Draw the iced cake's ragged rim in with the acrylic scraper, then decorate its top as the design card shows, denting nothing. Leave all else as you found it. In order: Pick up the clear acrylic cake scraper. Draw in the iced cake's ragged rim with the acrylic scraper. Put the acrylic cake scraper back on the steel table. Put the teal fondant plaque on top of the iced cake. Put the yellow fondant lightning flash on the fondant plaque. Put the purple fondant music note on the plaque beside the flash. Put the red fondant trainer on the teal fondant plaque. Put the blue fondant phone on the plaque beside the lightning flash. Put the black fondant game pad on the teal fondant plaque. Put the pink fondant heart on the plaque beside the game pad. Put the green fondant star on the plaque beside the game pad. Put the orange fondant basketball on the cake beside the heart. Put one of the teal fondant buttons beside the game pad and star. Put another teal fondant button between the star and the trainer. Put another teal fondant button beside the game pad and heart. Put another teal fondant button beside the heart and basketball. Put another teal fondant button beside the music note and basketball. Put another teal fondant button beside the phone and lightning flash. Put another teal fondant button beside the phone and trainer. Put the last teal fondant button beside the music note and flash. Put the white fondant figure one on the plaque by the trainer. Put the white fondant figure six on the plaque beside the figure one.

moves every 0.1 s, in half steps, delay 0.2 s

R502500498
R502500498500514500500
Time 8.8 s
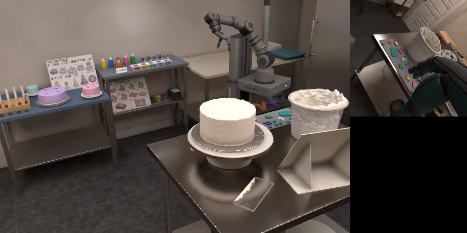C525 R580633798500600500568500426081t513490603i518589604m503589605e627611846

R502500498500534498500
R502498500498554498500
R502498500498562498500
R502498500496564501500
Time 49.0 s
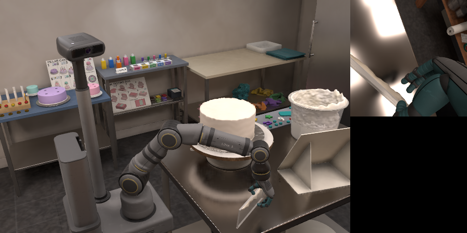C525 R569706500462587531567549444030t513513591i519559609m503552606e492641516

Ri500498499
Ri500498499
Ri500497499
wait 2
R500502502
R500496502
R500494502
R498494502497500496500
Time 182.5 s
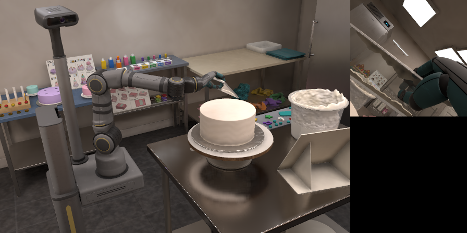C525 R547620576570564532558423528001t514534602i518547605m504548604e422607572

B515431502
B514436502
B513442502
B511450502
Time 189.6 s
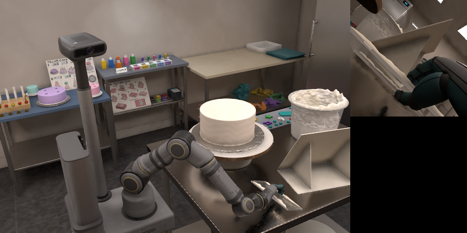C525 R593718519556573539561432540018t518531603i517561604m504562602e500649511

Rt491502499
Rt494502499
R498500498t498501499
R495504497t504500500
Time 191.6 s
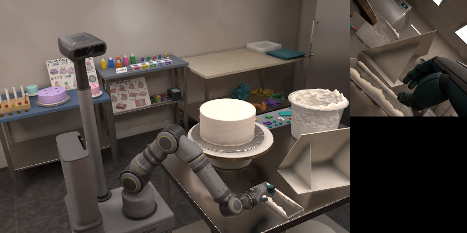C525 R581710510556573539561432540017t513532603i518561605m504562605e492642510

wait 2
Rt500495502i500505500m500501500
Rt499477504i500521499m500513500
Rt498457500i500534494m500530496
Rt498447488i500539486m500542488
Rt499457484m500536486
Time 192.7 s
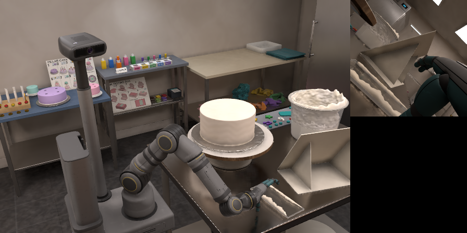C525 R581710510556573539561432540081t511473593i518606592m504607593e491642511

R518500500490500512500t501506506i500493506m500492507
R540500498481502528500t500511509i500488509m500489509
R561500498470504545500t500508506i500496502m500499500
R571498496465508552500t500497497i500499501m500499501
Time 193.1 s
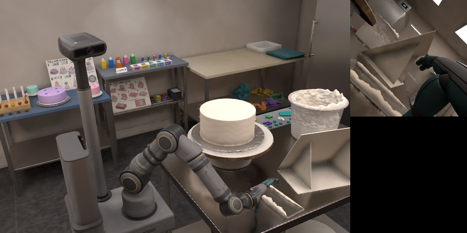C525 R581710510555574538562433540081t513471591i518608592m504607594e491642511

R575498496464508554500t500498498i500497502m500497502
R577496495464508554500i500497503
R573498496465508552500t500502502i500496503
R569500497468508547500t500503502
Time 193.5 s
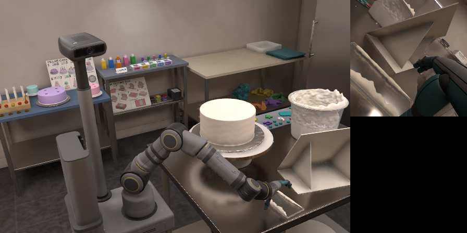C525 R592711508531593521579462548081t513475594i518602596m504603598e496644516

R547502499476506533500t500503502
Rt500505503i500497501m500498500
Rt500513506i499489504m500494502
Rt500501501i500500499m500501500
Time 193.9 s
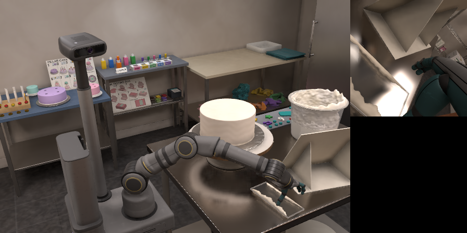C525 R603711507503600502587496549081t513478597i518598599m504599600e508657520

Ri500503499m500502500
Rm500503499
R498516500500502500500
R496534501
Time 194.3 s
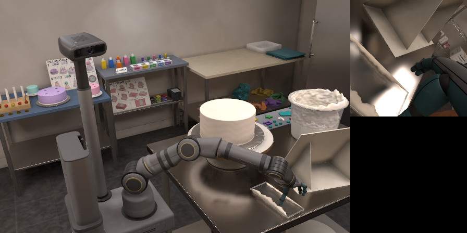C525 R603711507501600500587499549081t513483600i518596600m504598601e509658520

R496546501
R498544500
R498534498
R500526500
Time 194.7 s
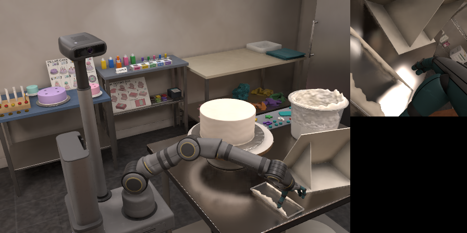C525 R603716507501600500588499548081t513480599i518598599m504599600e509658521

R500516500
R500510500
R500504500
hold
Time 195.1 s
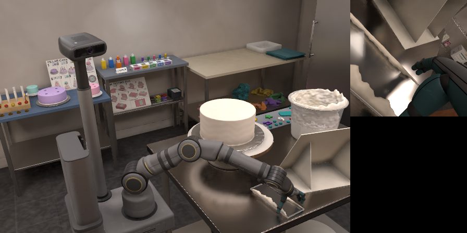C525 R603721507501600500588499548081t513480599i518598599m504599600e510659520

hold
Rt500506503i500495503m500495503
Rt500511505i500489506m500490505
R500498500t500512506i500487506m500488505
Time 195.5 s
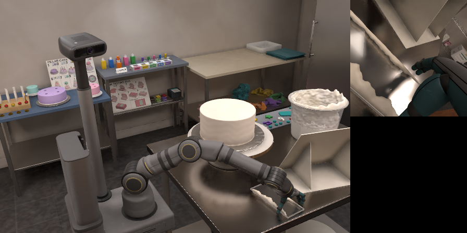C525 R603722507501600500588499548081t513480599i518598599m504598600e510659520

Rt500505502i500493503m500494502
Rt500504501i500496501m500495501
Rt500499499i500502499m500495500
Rt500504501i500495501m500497501
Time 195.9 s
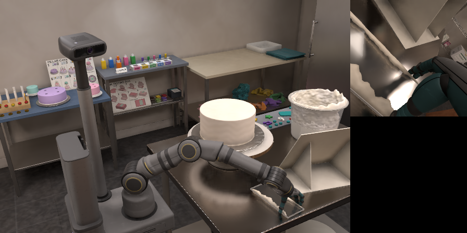C525 R603722507501600500588499548081t513490603i518588605m504589605e510659520

Rt500508502i500492502m500497501
Rt500511503m500497501
hold
Rt500512503i500492502m500493500
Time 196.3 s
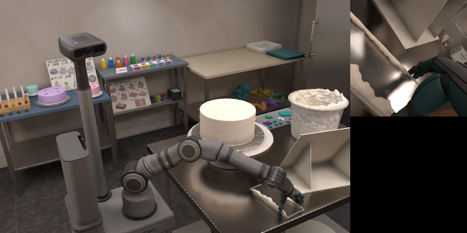C525 R603721507501600500588498548081t512490603i518587605m504588605e510659520

Rt500511503i500490502
R498502498500506502500t501509502i500491501m500494500
R491502496500518502500t501509502i500492501m500496500
R482502491500534500500t501512503i500492501m500496501
R474502491500548500500t501514504
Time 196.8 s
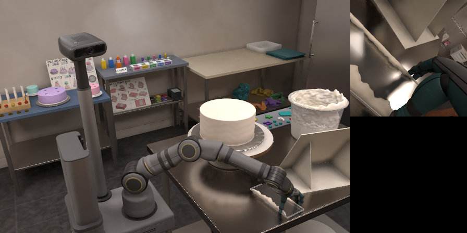C525 R603721507501600501589499546081t512490603i518585605m504586605e510659520

R466502492500558500500t502511503i499494502
R456502496500562500500
R447502502500564500500t504510503
R439502510500566500500t504511503i499492501
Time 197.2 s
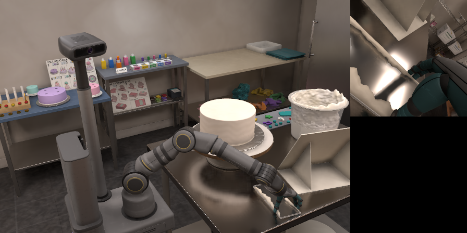C525 R598721505501600500598499519081t511490603i518586605m504587605e505652525

R432504519498566502500
R428504526498564502500t503512503
R428504528498558500500e450490597
R431504532500552500500t503510502m499496500
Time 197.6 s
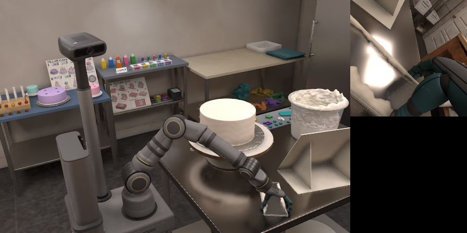C525 R587721507501600500598499480081t512490603i518585605m504586605e496643536

R437504531500544500500
R445502529500530502500
R452502526498518502500t501510503
R460502522t500508502i500494501
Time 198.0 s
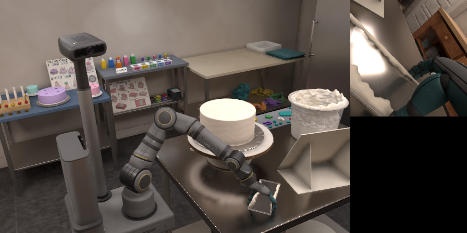C525 R575721512502600500588499452081t513490603i518586604m503586605e487642552

R465502519t499507502m500497501
R471502516t498508502
R478502512t498510503i500493502m501496501
R487504509
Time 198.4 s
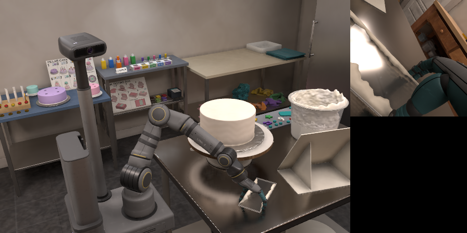C525 R568721516501600499585499447081t514490603i517586604m503586605e481641558

hold
R498504502
hold
Rt499509502
Rt499506501i500495501m500497500
Rt500501500i500499500m500499500
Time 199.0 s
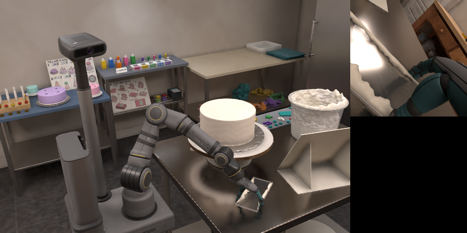C525 R566721517501600499585499447081t513491604i517586604m504587605e478641559

Rt500499500i500501500m500501500
Rt500499500i500502500m500502500
Rt500498500i500502500m500502500
Rt500498499i500502500m500503500
Rt500493496i500508496m500508496
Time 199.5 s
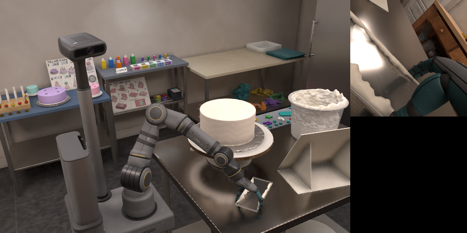C525 R566721518501600499585499447081t513489603i517588604m503588605e478641560

Rt500492496i500508495m500512494
Rt500494497i500507496m500509495
Ri500506496m500503498
Rm500499501
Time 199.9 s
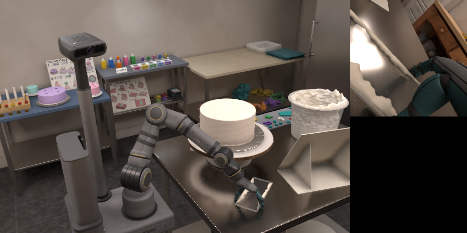C525 R566722518501600499585499447081t513484600i517593603m503595602e478641560

Rm500498501
R502498500
R502494500
R500488500
R500478500
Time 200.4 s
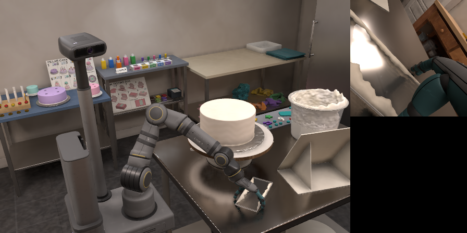C525 R566722518500600499585499447081t513481599i517596601m503598601e478641560

R500468500
R502458500
R502460498
R502474500
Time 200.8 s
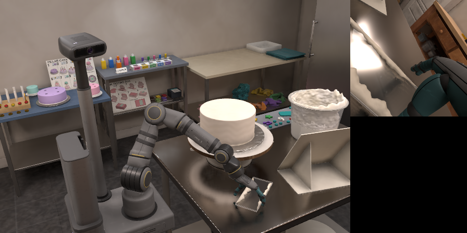C525 R566718518501600499585499447081t513481599i517596601m503598601e477640560

hold
R500498500
hold
hold
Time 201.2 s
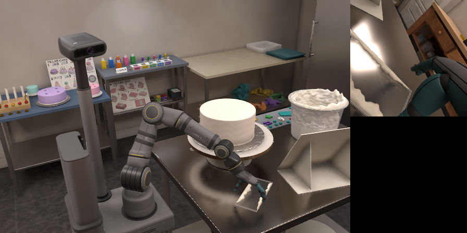C525 R566713518501600499585499447081t513481599i517596601m503598601e475639560

R500498500
R502488500e500488502
R502472500e500474502
R502456500e500458502
R500442500e496450501
R500440500e496448501
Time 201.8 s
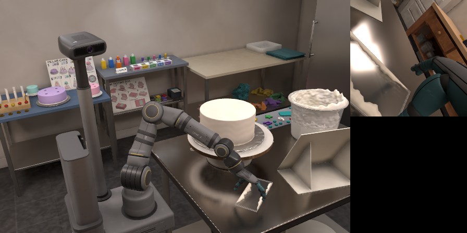C525 R566711518501600499585499447081t513481599i517596601m503598601e475638560

R500440498i501502498e498448498
R502448498e500450500
R502452500e500450500
R502454500i500503498e500450500
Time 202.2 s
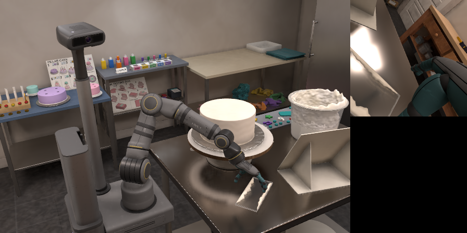C525 R566701518501600499585499447081t513481599i517597601m503598601e474629560

R500450500e500450500
R500450498e500450500
R500454500e502450500
R502468500e504454499
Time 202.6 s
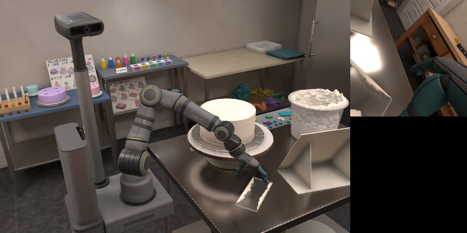C525 R566692518501600499585499448081t513481599i518596601m503598601e474620560

R502482500e504472499
Re502488500
hold
hold
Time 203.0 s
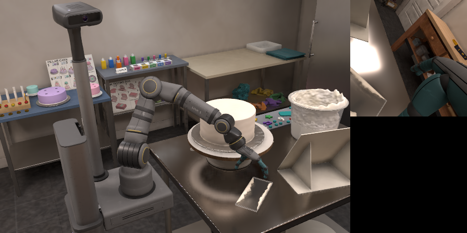C525 R566686518501600499585499447081t513481599i518596601m503598601e475612560

hold
Rt500501501i499502499m500492501
Rt500504502i498498500m500468498
Rt500507503i496495502m501448483
Rt500507503i496494502m502450464
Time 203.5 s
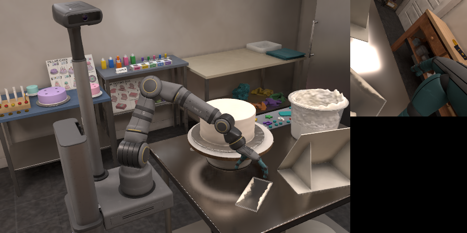C525 R566686518501600499585499447081t513481600i517596601m503593601e475612560

Rm501470468
Rm500490478
Rm501498492
Rt500501500m500499496
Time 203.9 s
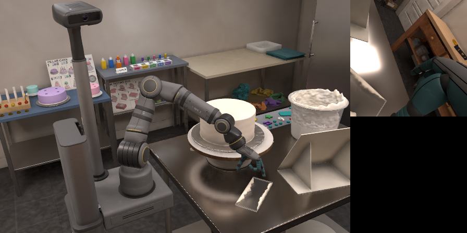C525 R566686518501600499585499447063t513488603i513589604m505538569e475612560

hold
R500496500500498500500t500508502i500491502
R498478509502492502500t500513502i500486502
R494456520503482504500t500516501i500483501
R490434531505464507500t500512500i500487500
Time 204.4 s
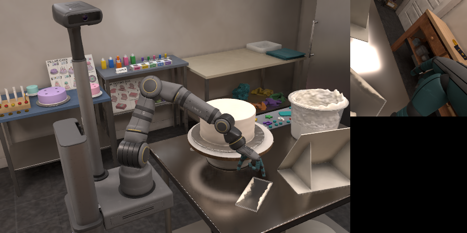C525 R566686518501600499585499448059t513491603i513588604m505536563e475612560

R485422538504448511500t500510500i500488500
R485416540505438515500t500511500i500488500
R485414540505436517500t500513500i500488500e475470423
R487414539503434518500i500488500e487478431
